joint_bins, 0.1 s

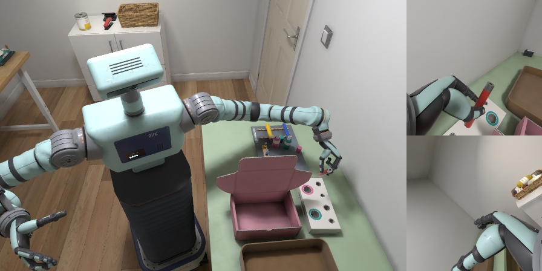R joints -1 79 32 136 85 -26 121, 414 -243 1268, 29 95 10, 96 -29 -2, 81, tips 13 -10 103, 18 89 104, 3 90 105. L joints -12 58 47 97 104 -83 66, 389 587 1010, 42 -57 -71, -72 -69 12, 4, tips 13 -27 104, 13 -49 106, 6 -38 53. Torso joints 248. Base. Camera 751 -40 1804, -65 26 -72, 39 92 -2

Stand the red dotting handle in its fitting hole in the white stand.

128 128 128 128 128 128 128 255 128 128 128 128 128 128 128 128 128 146 129 119 111 133 131 119 0 128 128 128 128 128 128 128 128 128 128 128 128 128
